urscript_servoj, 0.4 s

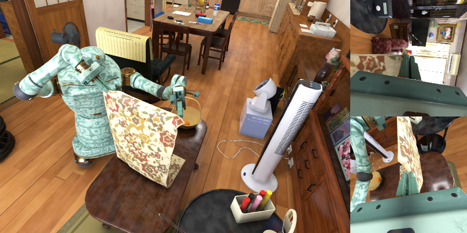R joints 146 17 -62 85 124 -100 67, 621 32 1065, 46 57 -68, 68 -72 -14, 3. L joints 114 32 -29 65 82 -69 -93, 873 294 1037, 90 -39 -20, 9 -28 96, 3. Torso joints 13. Camera 1501 -81 1598, -69 38 -62, 42 90 9
servoj([2.5498, 0.3006, -1.0741, 1.4793, 2.1720, -1.7432, 1.1739]) # right
rq_move(247) # right
servoj([1.9975, 0.5590, -0.5018, 1.1277, 1.4308, -1.2042, -1.6176]) # left
rq_move(249) # left
set_torso([0.013])

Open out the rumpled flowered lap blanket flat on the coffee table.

servoj([2.4546, 0.3553, -1.1661, 1.4690, 2.2215, -1.8424, 1.0849]) # right
rq_move(255) # right
servoj([1.8719, 0.4749, -0.5629, 1.1138, 1.2468, -1.0035, -1.7714]) # left
rq_move(255) # left
